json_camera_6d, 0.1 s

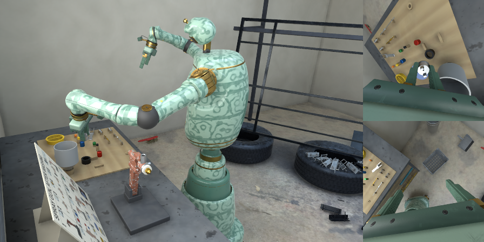R -236 -356 1798, -38 84 39, 15 -36 92, 110. L -426 64 1254, -10 70 70, -22 68 -70, 26. Base. Camera 708, 4 -93 -37
{"right": {"position": [-0.236, -0.356, 1.798], "rotation": [-0.911, -0.412, -0.013, 0.151, -0.362, 0.920], "gripper": 0.110}, "left": {"position": [-0.426, 0.064, 1.254], "rotation": [0.970, 0.226, -0.085, -0.219, 0.675, -0.704], "gripper": 0.026}, "base": [0.000, 0.000, 0.000]}

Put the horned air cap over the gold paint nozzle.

{"right": {"position": [-0.236, -0.357, 1.798], "rotation": [-0.911, -0.412, -0.013, 0.151, -0.363, 0.919], "gripper": 0.110}, "left": {"position": [-0.410, 0.067, 1.203], "rotation": [0.987, 0.161, 0.015, -0.115, 0.764, -0.634], "gripper": 0.000}, "base": [0.000, 0.000, 0.000]}
